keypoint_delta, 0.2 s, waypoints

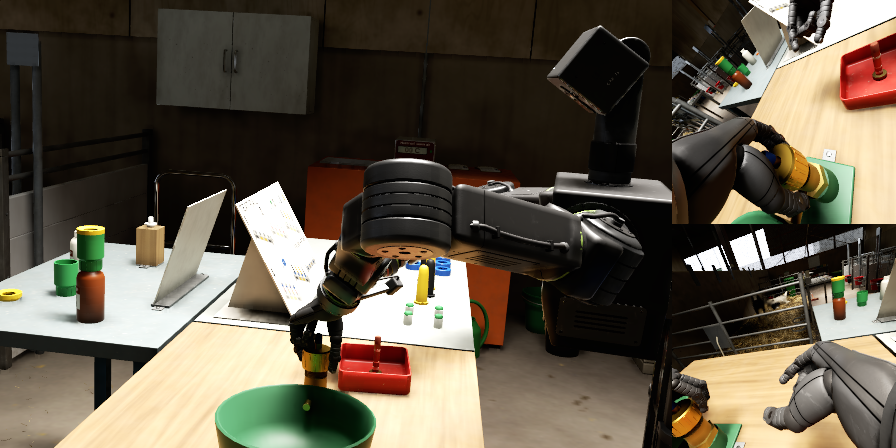R 24 378 1300, -28 57 -77, -94 0 35, 19, tips 13 17 105, 13 62 106, 5 37 62, -9 34 55, -18 33 50. L -1 424 1119, 2 100 -1, 65 -2 -76, 52, tips 13 -7 105, 20 -72 106, 5 -72 105, -8 -34 56, -18 -33 50. Base. Camera 1339, 1 18 98, 100 -6 0

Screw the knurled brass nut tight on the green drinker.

R500500500496500502504500499t500500500i500500500m500500500l500500500 L499498500524502533471500471t500501500i500500500m500500500r500500499l500500500 B500500500
